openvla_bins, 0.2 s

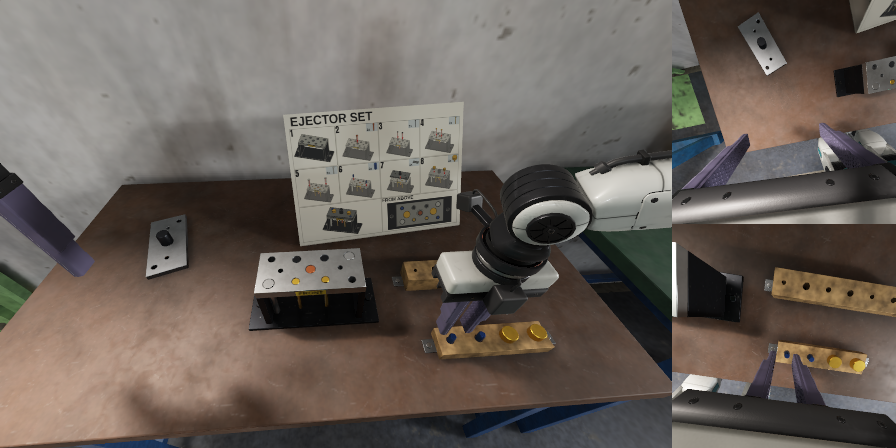R 196 164 442, 0 71 71, 100 -5 5, 30. L -374 46 318, 0 71 71, 100 -1 0, 128. Base. Camera 507, 0 -71 -71

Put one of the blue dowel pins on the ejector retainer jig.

133 143 138 128 128 128 59 128 128 128 128 128 128 255 128 128 128
